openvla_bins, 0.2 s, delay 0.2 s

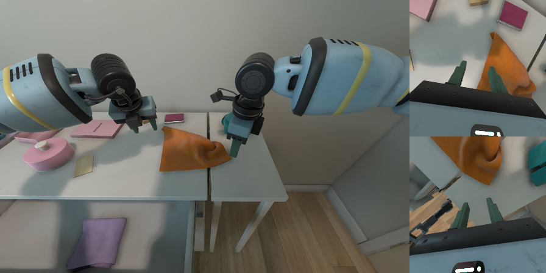R 92 31 437, -4 72 69, 41 -62 67, 40. L -199 -29 501, -3 46 89, 98 -16 12, 50. Base. Head 0 42. Camera 1244, 0 -74 -67

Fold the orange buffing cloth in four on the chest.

126 126 132 128 115 116 93 132 133 126 121 113 108 116 128 128 128 128 128
